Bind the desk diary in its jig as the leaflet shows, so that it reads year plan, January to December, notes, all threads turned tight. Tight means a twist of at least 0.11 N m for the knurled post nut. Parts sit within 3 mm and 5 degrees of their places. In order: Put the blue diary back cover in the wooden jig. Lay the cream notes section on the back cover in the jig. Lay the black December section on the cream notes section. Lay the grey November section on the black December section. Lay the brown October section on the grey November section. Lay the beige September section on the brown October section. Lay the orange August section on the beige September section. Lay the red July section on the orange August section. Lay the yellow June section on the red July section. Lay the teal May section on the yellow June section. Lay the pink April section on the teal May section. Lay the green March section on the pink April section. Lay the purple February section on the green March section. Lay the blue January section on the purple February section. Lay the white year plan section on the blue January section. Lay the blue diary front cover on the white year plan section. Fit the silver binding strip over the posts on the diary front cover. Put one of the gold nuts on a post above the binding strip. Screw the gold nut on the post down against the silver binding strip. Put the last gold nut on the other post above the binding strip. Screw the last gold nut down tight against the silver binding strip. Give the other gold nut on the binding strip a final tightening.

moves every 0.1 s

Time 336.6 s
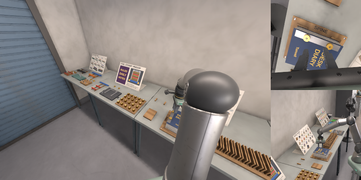C534 R574626368500600500517500599035e542529293 E491534

R514520527500493500500
R510518519501496499500
R506516512
R504515507
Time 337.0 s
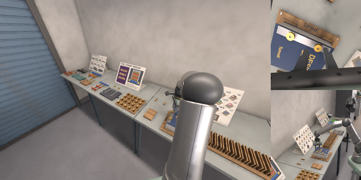C534 R579635378500600500510500599035e546535303 E491534

R502517504500500500500
R501516502
R500513501
R500508500
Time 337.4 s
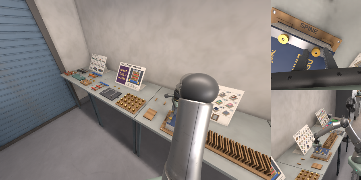C534 R579641379500600500510500599035e547537307 E491534

R500503500
R500501500
R500500500500500500476
hold
